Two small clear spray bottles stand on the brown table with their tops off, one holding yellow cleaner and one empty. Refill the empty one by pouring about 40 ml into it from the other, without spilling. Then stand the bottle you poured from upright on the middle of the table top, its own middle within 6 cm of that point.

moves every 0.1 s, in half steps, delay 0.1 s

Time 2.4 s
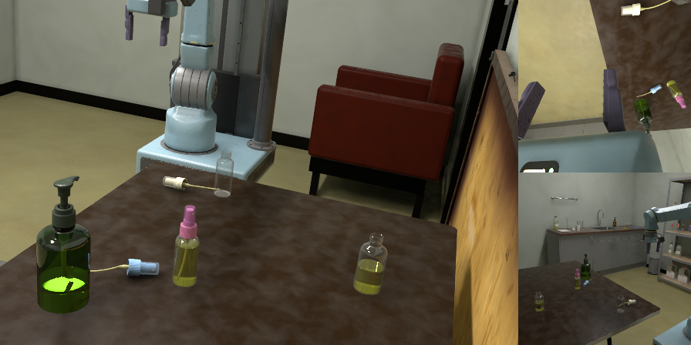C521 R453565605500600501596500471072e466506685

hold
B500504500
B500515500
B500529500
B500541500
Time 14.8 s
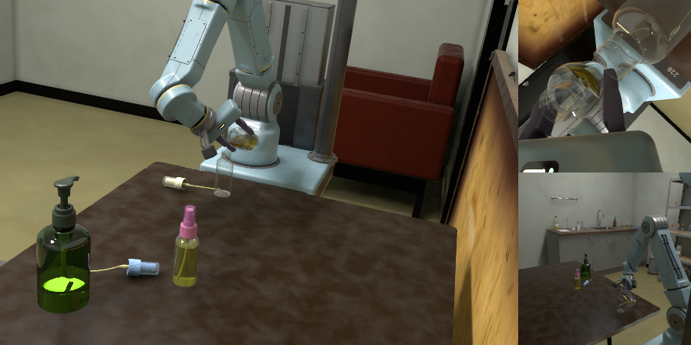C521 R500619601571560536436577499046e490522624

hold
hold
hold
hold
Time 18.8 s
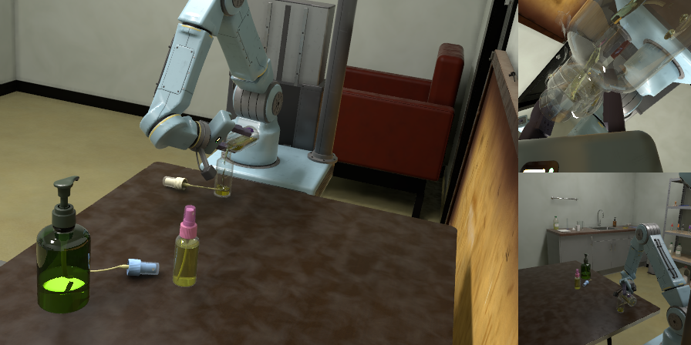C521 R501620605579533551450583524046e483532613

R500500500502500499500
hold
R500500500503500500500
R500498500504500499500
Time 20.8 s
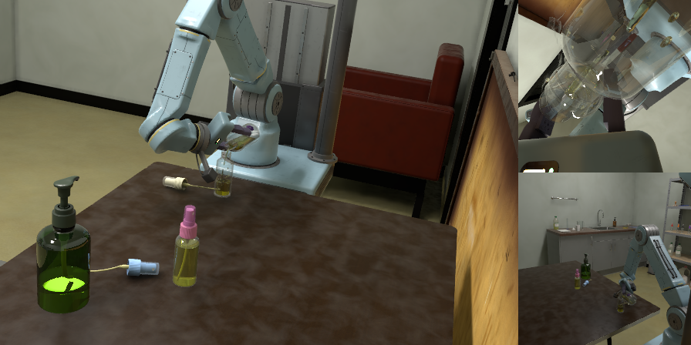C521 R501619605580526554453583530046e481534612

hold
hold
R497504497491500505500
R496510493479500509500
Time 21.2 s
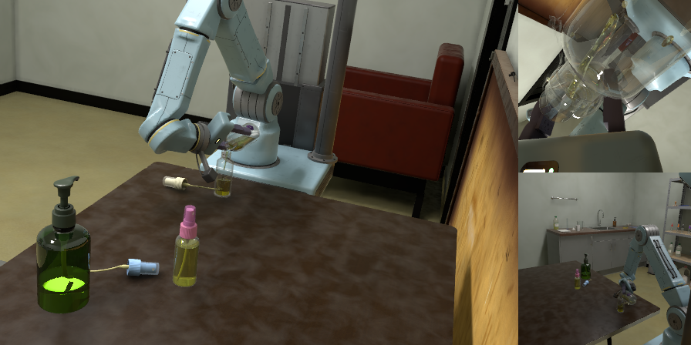C521 R501619605580527554453583530046e481534612

R496512493472500513500
R496512493470500517500
R499504496467502517500
R499498498467502517500
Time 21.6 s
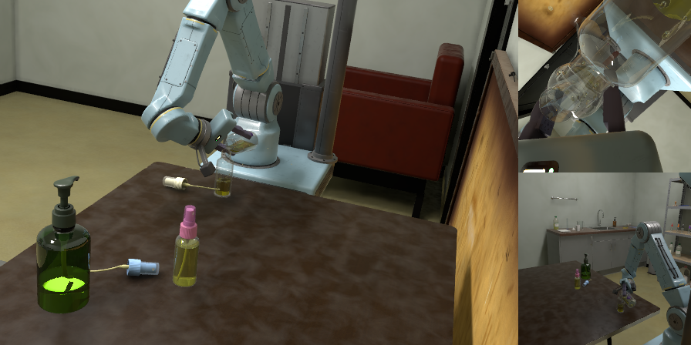C521 R500622603576546546444582512046e485530615

R498496501466500518500
R501498502466500518500
R501496504466500518500
R502496506467500517500
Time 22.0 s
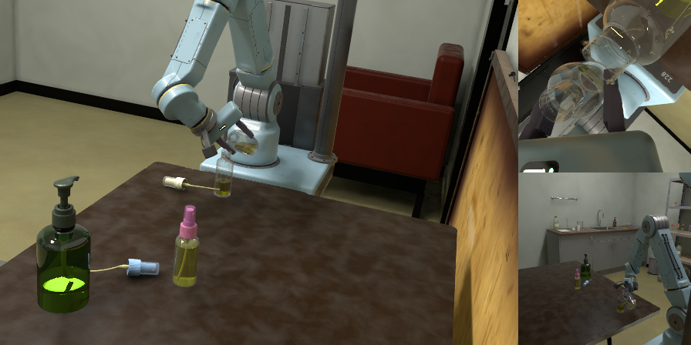C521 R501621604569566531433574492046e491521625

R502496506472500516500
R503496503476500512500
R501498502487500506500
hold
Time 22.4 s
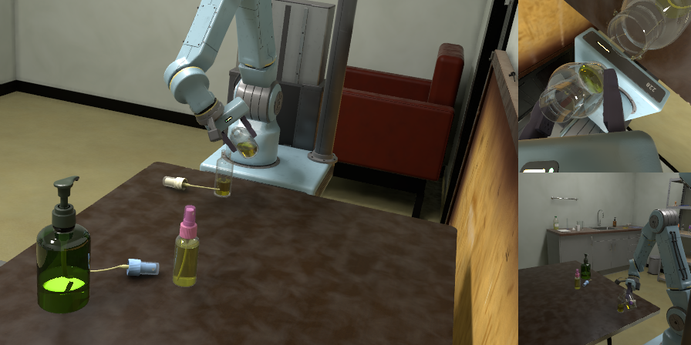C521 R501620604561577516426563478046e496515635

hold
hold
hold
hold
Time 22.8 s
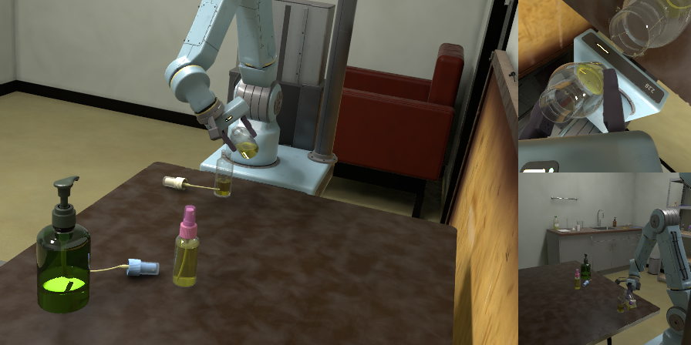C521 R501620605561578516426563478046e497514636

hold
hold
R500492500497502503500
R501482502494502505500
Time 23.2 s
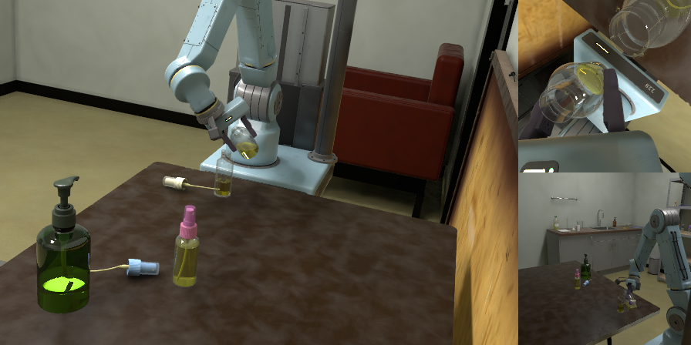C521 R501620604561578515425563478046e497514636

R501468504488504507500
R499454506482506510500
R499440508477508514500
R499432506474510516500
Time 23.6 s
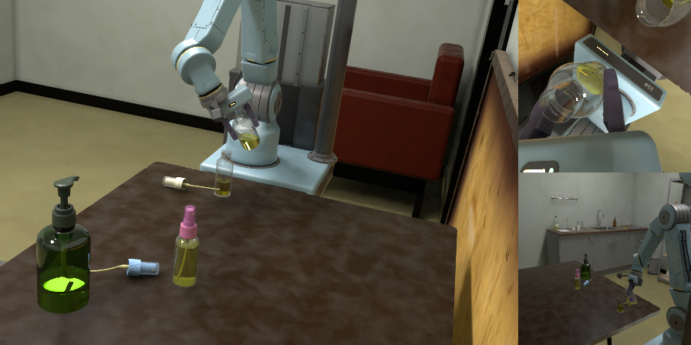C521 R501612605556583505421555474046e501510647

R502432496473512517500
R502442483477512516500
R501458460480512514500
R500470440485512513500
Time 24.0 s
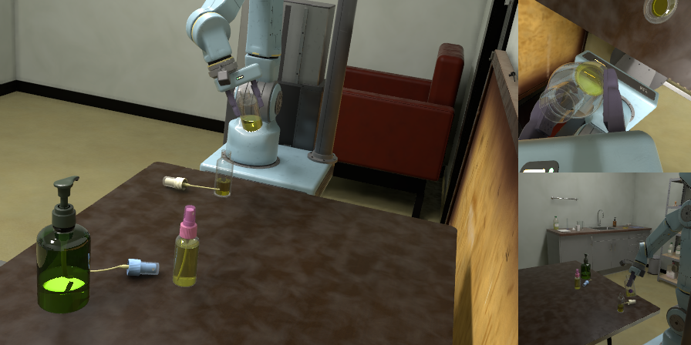C521 R501599603544588484412539473046e508506669

R500482422489514512500
R500490409492514509500
R498494403491514508500
R499496402492514509500
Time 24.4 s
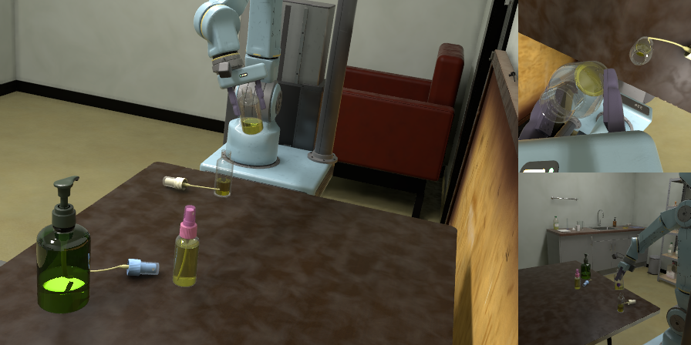C521 R501595585534590473407529479046e508506666

R501496403492516509500
R501496401492516509500
R499496402492514509500
R499496402492514509500
